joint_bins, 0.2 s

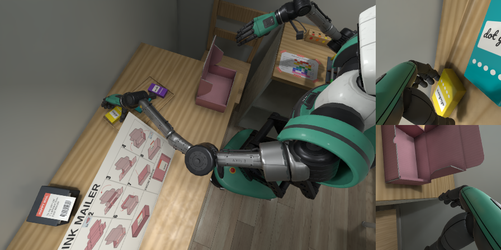R joints 24 56 -6 133 67 -75 -32, 460 -207 969, 42 -15 -89, 39 92 3, 96, tips 15 -13 123, 21 105 124, 4 107 125, -13 107 121, -28 104 103. L joints 64 38 -47 55 23 -51 -1, 712 448 829, 9 56 -82, -99 15 -1, 74, tips 15 -2 125, 22 -90 126, 4 -92 125, -13 -92 121, -28 -94 107. Torso joints 225. Base. Camera 238 504 1570, 23 -29 -93, -75 -66 2

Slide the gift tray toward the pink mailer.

129 128 127 128 128 128 128 255 128 128 128 128 128 128 128 128 128 128 128 128 128 128 128 126 128 128 128 127 129 129 193 128 128 128 128 127 128 128 128 128 128 128 128 128 128 128 128 128 128 128
